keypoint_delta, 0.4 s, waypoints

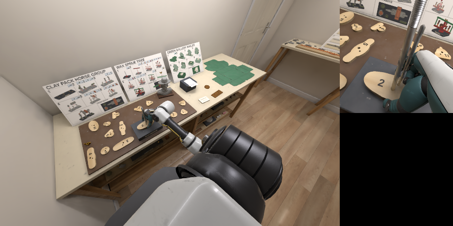R -162 624 437, -36 89 -27, -59 0 81, 38, tips 15 10 124, 15 83 126, 6 44 74, -10 40 66, -22 39 59. Base. Head -45 50. Camera 694, 0 77 64, 100 0 0

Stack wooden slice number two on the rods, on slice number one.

R520477520498501510511501484t500512499i500489499m500500497r500500497l501501497 B500500500 E500500
